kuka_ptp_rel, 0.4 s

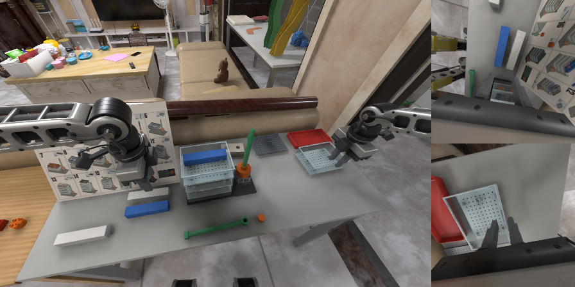R joints 83 63 -110 74 -85 64 -91, 457 -453 837, 0 0 -100, -98 -19 0, 22. L joints 83 52 -95 125 -100 83 -7, 345 175 926, 0 0 -100, 99 16 0, 39. Torso joints 441. Base. Camera 119 -2 1313, 68 -2 -74, -3 -100 0

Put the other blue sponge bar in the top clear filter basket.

R: PTP_REL {A1 0.11, A2 0.09, A3 0.01, A4 0.14, A5 -0.05, A6 0.10, A7 0.06}
L: PTP_REL {A1 -8.04, A2 5.52, A3 -7.56, A4 -1.03, A5 -12.00, A6 -9.76, A7 -3.07}
